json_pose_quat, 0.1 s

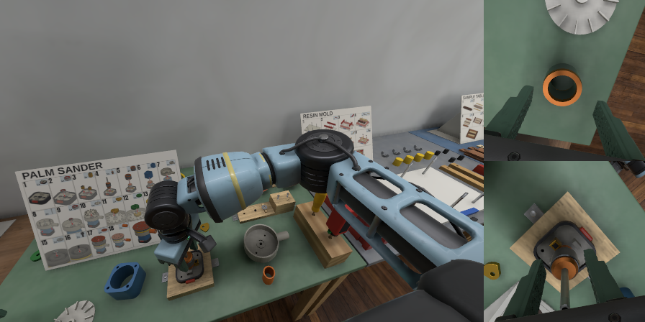R 411 52 95, -1 -1 -100, -87 50 0, 44. L 371 459 79, -1 0 -100, -100 0 1, 69. Base. Head -16 36. Camera 168 -23 566, 77 -22 -59, -28 -96 0
{"right": {"position": [0.411, 0.052, 0.095], "rotation": [0.009, 0.501, -0.866, 0.003], "gripper": 0.044}, "left": {"position": [0.371, 0.459, 0.079], "rotation": [0.002, 0.706, -0.708, -0.005], "gripper": 0.069}, "base": [0.000, 0.000, 0.000], "head": [-0.280, 0.637]}

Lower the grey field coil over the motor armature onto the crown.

{"right": {"position": [0.387, 0.010, 0.117], "rotation": [0.010, 0.500, -0.866, 0.003]}, "left": {"position": [0.371, 0.459, 0.080]}}
